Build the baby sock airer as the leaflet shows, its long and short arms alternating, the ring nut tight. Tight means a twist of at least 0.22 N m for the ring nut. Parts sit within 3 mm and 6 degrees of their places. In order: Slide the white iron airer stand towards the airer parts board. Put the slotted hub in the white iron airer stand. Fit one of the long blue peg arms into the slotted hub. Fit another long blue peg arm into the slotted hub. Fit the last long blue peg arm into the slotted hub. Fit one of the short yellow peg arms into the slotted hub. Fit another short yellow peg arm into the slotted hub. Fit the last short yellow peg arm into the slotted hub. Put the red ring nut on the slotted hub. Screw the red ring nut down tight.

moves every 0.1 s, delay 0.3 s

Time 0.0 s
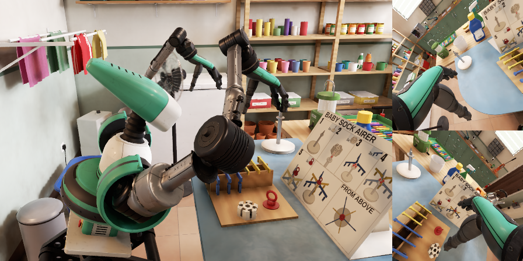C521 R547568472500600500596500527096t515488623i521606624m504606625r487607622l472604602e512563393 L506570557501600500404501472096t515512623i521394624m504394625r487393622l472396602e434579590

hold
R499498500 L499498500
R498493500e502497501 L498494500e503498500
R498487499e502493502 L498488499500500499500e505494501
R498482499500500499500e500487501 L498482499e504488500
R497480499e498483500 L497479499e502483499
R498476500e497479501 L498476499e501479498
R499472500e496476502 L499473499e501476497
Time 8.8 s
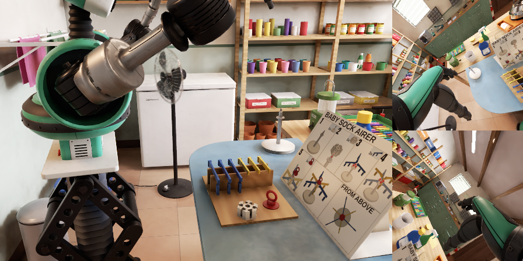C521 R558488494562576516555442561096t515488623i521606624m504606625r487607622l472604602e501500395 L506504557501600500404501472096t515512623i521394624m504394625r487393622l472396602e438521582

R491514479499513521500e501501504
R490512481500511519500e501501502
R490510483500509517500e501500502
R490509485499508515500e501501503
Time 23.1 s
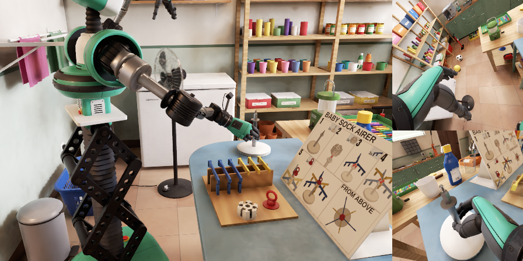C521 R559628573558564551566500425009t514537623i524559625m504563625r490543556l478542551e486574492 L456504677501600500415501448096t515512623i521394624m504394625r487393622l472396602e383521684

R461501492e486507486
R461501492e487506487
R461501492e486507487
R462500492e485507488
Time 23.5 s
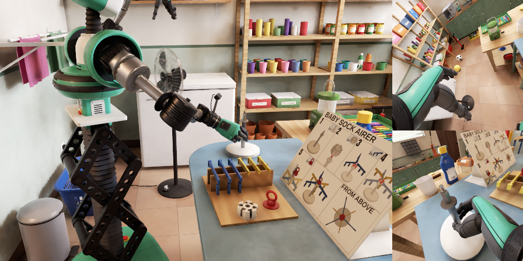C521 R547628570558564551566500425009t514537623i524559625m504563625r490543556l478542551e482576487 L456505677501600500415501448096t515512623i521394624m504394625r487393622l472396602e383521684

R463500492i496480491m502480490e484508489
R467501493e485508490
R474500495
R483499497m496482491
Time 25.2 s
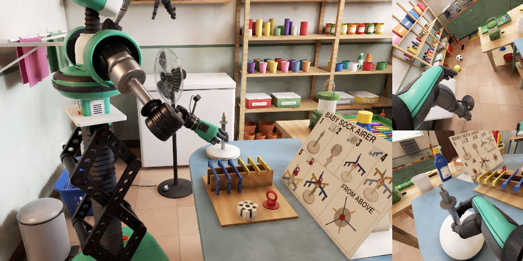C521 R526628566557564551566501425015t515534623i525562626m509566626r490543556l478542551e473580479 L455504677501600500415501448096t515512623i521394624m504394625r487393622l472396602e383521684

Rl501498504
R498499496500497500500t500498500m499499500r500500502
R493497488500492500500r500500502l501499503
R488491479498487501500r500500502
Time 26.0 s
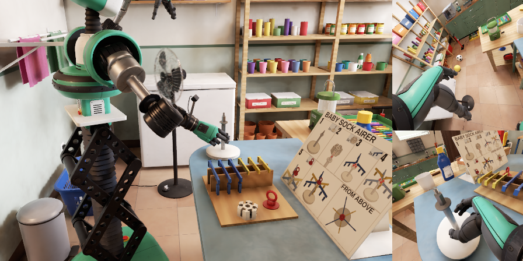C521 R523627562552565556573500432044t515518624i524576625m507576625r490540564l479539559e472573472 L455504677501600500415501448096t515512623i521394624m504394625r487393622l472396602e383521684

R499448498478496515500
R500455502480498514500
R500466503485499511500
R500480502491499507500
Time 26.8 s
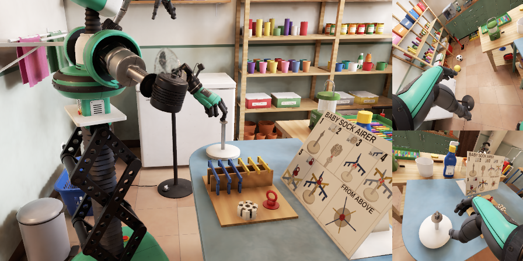C521 R518599553519593530583500445044t515518624i524576625m507576625r490540566l479539560e478555468 L455504677501600500415501448096t515512623i521394624m504394625r487393622l472396602e383521684

R499490500t500494500i500505500m500506500 L503500500501507499500e494500501
R500480497499497500500t500489500i500511500m500511500 L507500500501515497500e492499501
R504477485497486502500t500486500i500514500m500514500 L512499500502524495500e492504502
R508482471494473504500m500509500 L515500500501531494500e497508502
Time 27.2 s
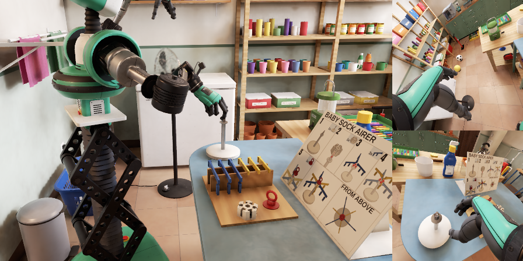C521 R518598553519594529583500444044t515518624i524576625m507576625r490540566l479539560e479556469 L455504676501600500415501448096t515512623i521394624m504394625r487393622l472396602e383521684

R509488461491464504500e447403461 L517502499501535492500
R509493456491460503500e439415475 L517508500500536492500
R510495454491461501500e442436486 L516519501499534492500
R510496454492463500500e452452496 L515532502498531493500
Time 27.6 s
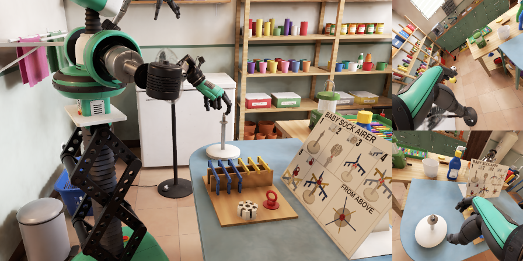C521 R519591548511596527592500461071t515504624i524590625m507590625r490540566l479539560e473540461 L460504677507600502403507477096t515512623i521394624m504394625r487393622l472396602e381522685

R510496456493468499500 L512539502498525495500e498529503
R511497455495474498500 L509542501499517497500e495529502
R510498455495477497500 L506544500499512498500e491529501
R511498449496479496500e477513489 L504549500499510498500e485526501
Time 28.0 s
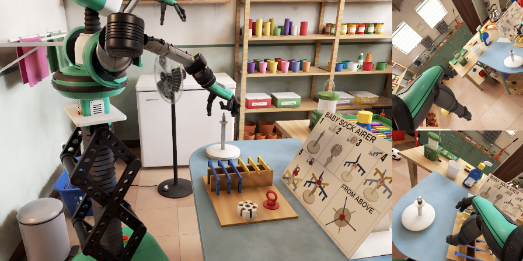C521 R522589529497599515599501514074t515502624i524591625m507591625r490540566l479539560e451512454 L467511676517599496404517524096t515512623i521394624m504394625r487393622l472396602e381530686

R511499442496481497500e477529483 L504558499499510498500e481526500
R511502437497483498500 L504565499499510498500e481525499
R512504435497485498500 L505565500498510498500
R512511435497488498500 L505563501498510498500
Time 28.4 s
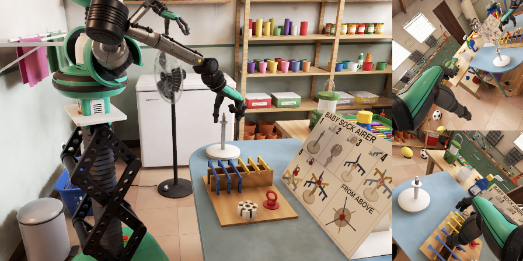C521 R526588510497600506589500546074t515502624i524591625m507591625r490540566l479539560e441507453 L470529677519598491412521543096t515512623i521394624m504394625r487393622l472396602e378541687

R512516437498491498500 L505557501499509498500
R512523439498494499500 L504546500499507499500
R512529440 L503532499499505500500
R511535445 L501518500500503500500
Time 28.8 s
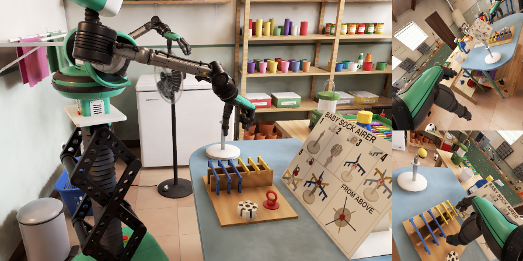C521 R531590483499600502578500562074t515502624i524591625m507591625r490540566l479539560e436520448 L472556676520597486420525555096t515512623i521394624m504394625r487393622l472396602e371551686

R509538452
R506541466 L500501500
R503542482499500499500
R501537494
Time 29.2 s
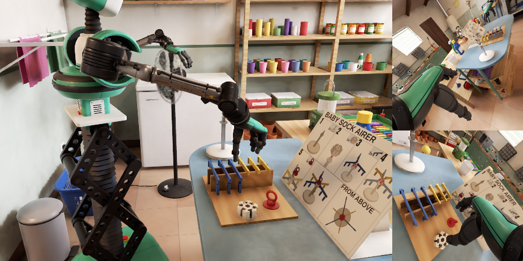C521 R535602459499600501575500567074t515502624i524591625m507591625r490540566l479539560e440529447 L473570676520597484425526561096t515512623i521394624m504394625r487393622l472396602e371557684

R500528499
R500516500
hold
R500501500
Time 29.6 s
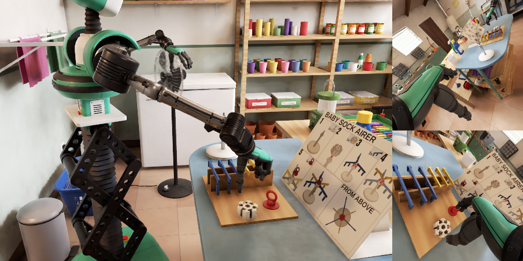C521 R537618450500600500574500567074t515502624i524591625m507591625r490540566l479539560e448536448 L473571676520597484425526561096t515512623i521394624m504394625r487393622l472396602e371557684

hold
hold
R499506500
R498517499
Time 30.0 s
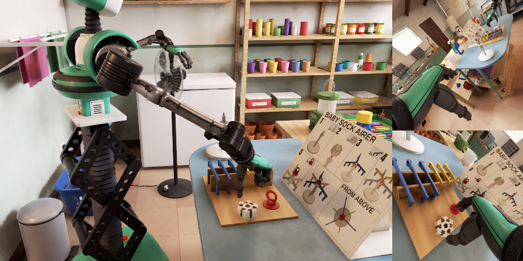C521 R537623450500600500575500567074t515502624i524591625m507591625r490540566l479539560e449537448 L473571676520597484425526561096t515512623i521394624m504394625r487393622l472396602e371557684

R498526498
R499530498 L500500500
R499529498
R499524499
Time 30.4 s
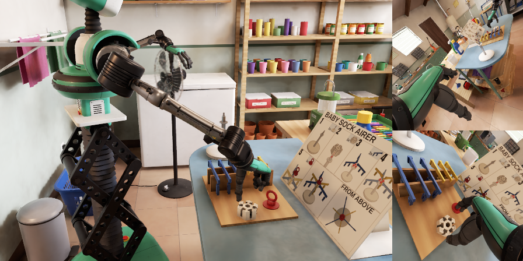C521 R536627450500600500574500567074t515502624i524591625m507591625r490540566l479539560e450538449 L473571677520597484425526561096t515512623i521394624m504394625r487393622l472396602e371557684

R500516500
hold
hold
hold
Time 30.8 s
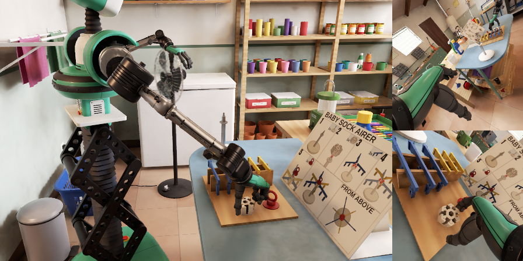C521 R536638449500600500574500567074t515502624i524592625m507591625r490540566l479539560e455542451 L473571676520597484425526561096t515512623i521394624m504394625r487393622l472396602e371557684

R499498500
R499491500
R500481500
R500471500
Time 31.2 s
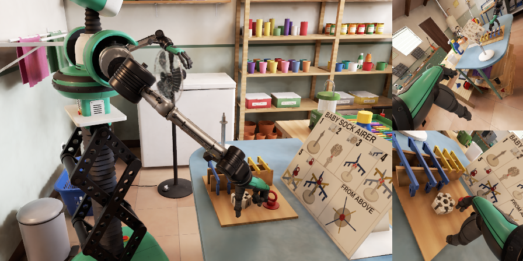C521 R536639449500600500574500567074t515502624i524592625m507591625r490540566l479539560e456542451 L473571677520597484425526561096t515512623i521394624m504394625r487393622l472396602e371557684

R500466500500499500500
R499470500
R500479500
R500489500
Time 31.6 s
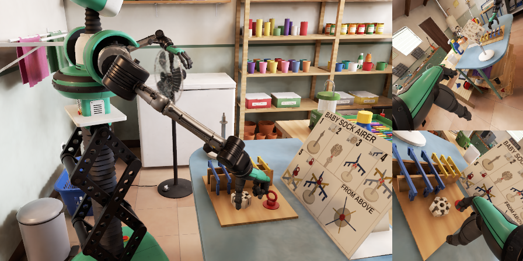C521 R536630449500600500574500567074t515502624i524592625m507591625r490540566l479539560e452540450 L473571677520597484425526561096t515512623i521394624m504394625r487393622l472396602e371557684

hold
hold
hold
R498495508500507500500
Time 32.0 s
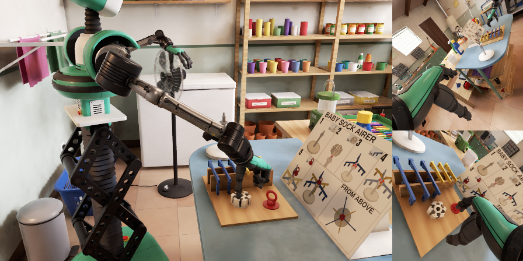C521 R536623449500600500574500567074t515502624i524592625m507591625r490540566l479539560e449537448 L473571677520597484425526561096t515512623i521394624m504394625r487393622l472396602e371557684

R496490517500515501500
R494493527500523501500
R493500531500527500500
R494506528500524500500
R496508520500517500500
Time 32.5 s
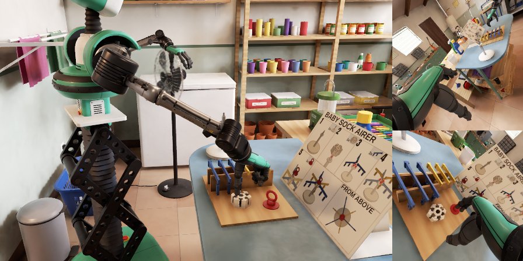C521 R536621452499600500580501560074t515502624i524592625m507591625r490540566l479539560e445534448 L474571676520597484425526561096t515512623i521394624m504394625r487393622l472396602e371557684

R499507511
hold
hold
hold
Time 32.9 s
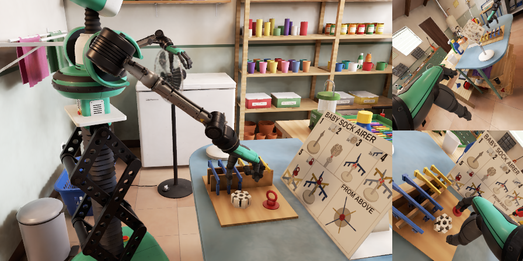C521 R533622463500600500595501532074t515502624i524592625m507591625r490540566l479539560e446523449 L473571677520597484425526561096t515512623i521394624m504394625r487393622l472396602e371557684

hold
R499500500500501500500
R500505500
R500515500500500500500
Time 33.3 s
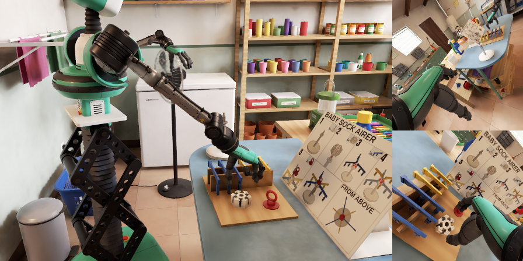C521 R534623464500600500595500530074t515502624i524592625m507591625r490540566l479539560e447522450 L473571676520597484425526561096t515512623i521394624m504394625r487393622l472396602e371557684

R500524500
R500529501
R500528500
R500523500
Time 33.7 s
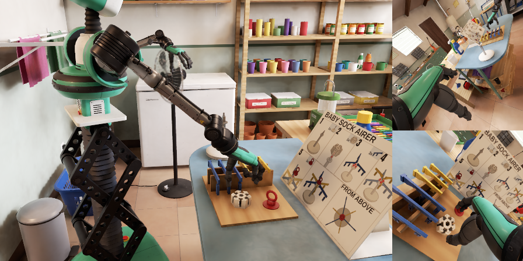C521 R533626464500600500596500530074t515502624i524592625m507591625r490540566l479539560e448523450 L473571677520597484425526561096t515512623i521394624m504394625r487393622l472396602e371557684

R500516500
hold
hold
hold
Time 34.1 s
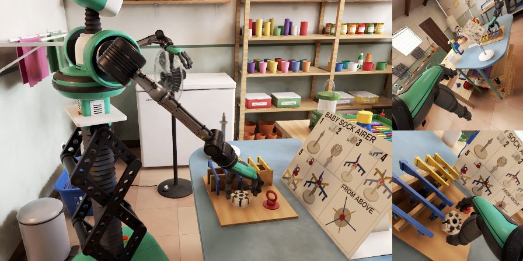C521 R533637464499600500595501530074t515502624i524592625m507591625r490540566l479539560e451530449 L473571676520597484425526561096t515512623i521394624m504394625r487393622l472396602e371557684

hold
R500501500t500503500i500496500m500497500
R500502500t500505500i500494500m500495500
Rt500505500i500494500m500495500
Rt500505500i500494500m500495500
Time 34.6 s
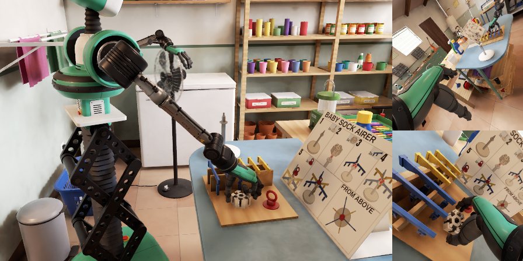C521 R533639464500600500595500530074t515502624i524592625m507591625r490540566l479539560e452532450 L473571677520597484425526561096t515512623i521394624m504394625r487393622l472396602e371557684

Rt500505500i500494500m500495500
Rt500504500i500495500m500495500
Rt500504500i500495500m500495500
Rt500504500i500495500m500495500
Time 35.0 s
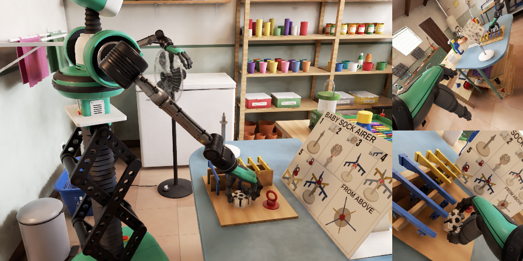C521 R533639464500600500595500530061t515508624i524583625m507584625r490540566l479539560e452532450 L473571677520597484425526561096t515512623i521394624m504394625r487393622l472396602e371557684

Rt500499500i499500500m500495500
Rt500505500i499498500m500498500
R500498500t501515499i499494500m500495499r500500498l500500498
R500489500t501524497i499490499m500492498r500500497l501500497
R500477500t501524496i499489498m499490497r500500497
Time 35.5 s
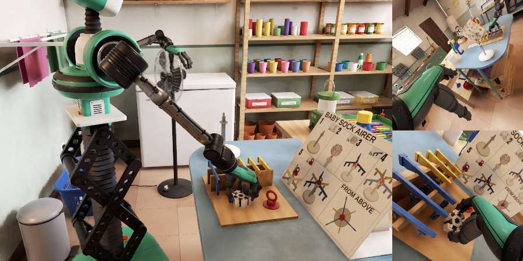C521 R533639464500600500595500530053t515511624i524579625m506579626r490540566l479539560e452532450 L473571677520597484425526561096t515512623i521394624m504394625r487393622l472396602e371557684

R499462500t501525496i499486498m499487497r500500497l501501497e489473500
R499451501r500500497e485468501
R499443504r500500497l500500498e482465503
R500442510501499500500t502525495r500500497l500500498e482466505
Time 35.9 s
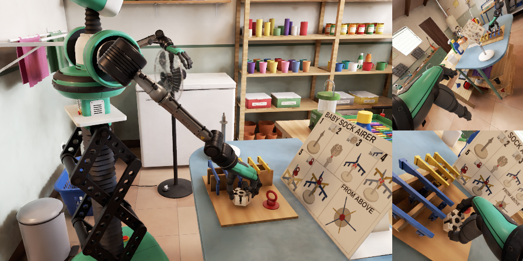C521 R534635464500600500595500530050t515513625i523578625m506579625r490540563l479539557e451529449 L473571676520597484425526561096t515512623i521394624m504394625r487393622l472396602e371557684

R499447526501498500500e489463510
R498455542500498500500r500501497l500501498e498460516
R496464555500497501500e506458522
R496467561500496501500e511458528
